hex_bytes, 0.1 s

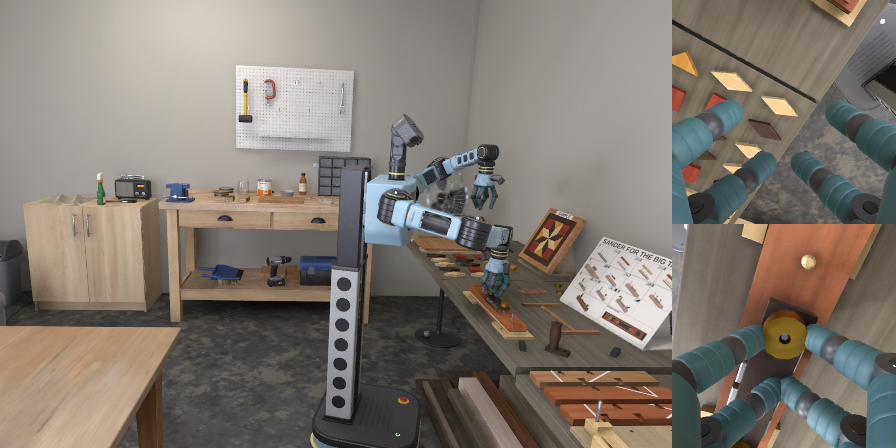R 612 588 1630, 0 100 1, 91 0 41, 18, tips 19 -16 130, 19 18 131, -19 3 129, -19 -7 129. L 627 313 1925, 0 100 -1, -84 0 -55, 48, tips 19 32 131, 19 -32 131, -19 -13 131, -19 12 131. Base. Camera 660, 1 21 98, 100 -4 0

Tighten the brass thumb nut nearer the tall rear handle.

8087F98007FE7FE8BEF93800800800800800800800800800800800800800800800800800800919800800800800800800800800800800800800800800800
